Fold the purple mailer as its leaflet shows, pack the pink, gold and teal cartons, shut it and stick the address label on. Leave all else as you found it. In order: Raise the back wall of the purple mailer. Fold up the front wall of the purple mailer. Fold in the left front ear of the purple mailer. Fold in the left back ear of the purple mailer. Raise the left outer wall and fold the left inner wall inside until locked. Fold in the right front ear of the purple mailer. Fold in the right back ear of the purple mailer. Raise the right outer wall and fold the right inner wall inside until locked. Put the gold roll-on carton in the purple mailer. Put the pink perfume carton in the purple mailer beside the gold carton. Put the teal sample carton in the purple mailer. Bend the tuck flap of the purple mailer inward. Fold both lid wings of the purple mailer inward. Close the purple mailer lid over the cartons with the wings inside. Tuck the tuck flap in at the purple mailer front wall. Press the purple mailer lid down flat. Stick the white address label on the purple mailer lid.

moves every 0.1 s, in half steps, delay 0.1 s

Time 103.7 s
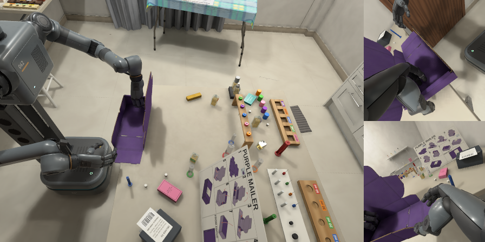C554 R429716365533545583590512458055t516511624i527582624m506583625r484583621e301691333 L454724450513595528499472596057t517490624i527416625m506417625r484417621e385691516

L499502492508496516500t500502500i500498500m500498500r500498500
L499506492506498509500t500507500i501493500m500493500r499493500
L500510493t500503500i500498500m500497500r500497500
L499514494t500508500i501493500m500492500r499492500
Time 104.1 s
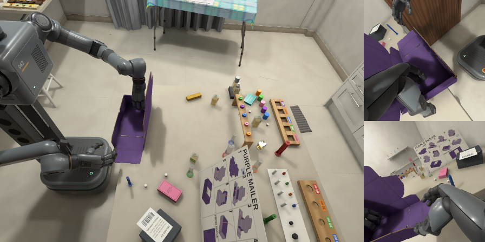C554 R429716365533544583590512458055t516511624i527582624m506583625r484583621e301691333 L453725448502594534500466594067t516495624i527411625m506412625r484412621e390689511

L499516494t500511500i501490500m500489500r499489500
L500518497
L500518500
L500514500
